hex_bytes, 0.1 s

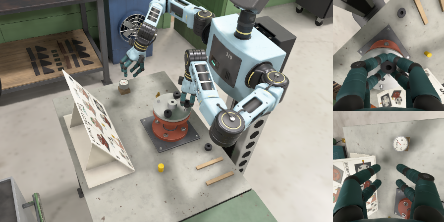R -118 903 1142, -36 93 -12, 81 37 45, 31, tips 18 -23 131, 19 23 131, -19 24 131, -19 -24 131. L 142 869 916, -2 100 -1, -20 -2 -98, 0, tips 19 4 129, 19 -9 130, -19 -11 131, -19 9 131. Base. Camera 1073, 5 71 70, 100 -6 0

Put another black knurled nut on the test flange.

800800800800800800B9E800800800800800800800800800800800800802802812802809804FFF800800800800800800800800800800800800800800800
